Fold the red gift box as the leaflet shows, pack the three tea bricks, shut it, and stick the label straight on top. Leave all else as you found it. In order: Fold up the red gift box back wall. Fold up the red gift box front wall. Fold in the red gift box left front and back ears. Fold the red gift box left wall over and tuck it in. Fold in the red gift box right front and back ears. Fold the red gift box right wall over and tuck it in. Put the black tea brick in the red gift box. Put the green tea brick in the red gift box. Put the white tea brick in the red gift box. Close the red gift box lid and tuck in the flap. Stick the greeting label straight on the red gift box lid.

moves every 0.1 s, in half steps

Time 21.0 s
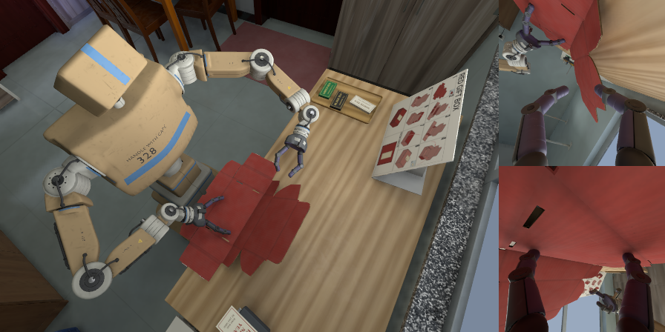C562 R455738319572567518477500597126t500425645i500574647e377674257 L516709353457534416584549477042t500529645i500471646e497663446

Ri500496501 L466506526502532446500
L466506526502532446500
Rt500501501 L466504526502532446500
L466506524502530448500
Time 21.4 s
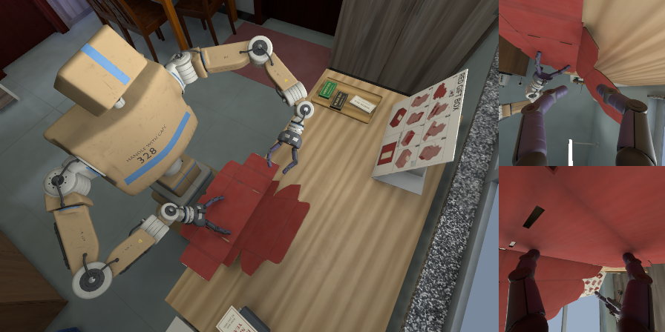C562 R455738319572567517477500597126t500425646i500574646e377674257 L510711358456551426589516458045t500531646i500470647e497651448

L466506518500530448500e496454506
L462510506504530450500e496470498
L444518482516520464500e498478474
L426528457530510478500e502478446
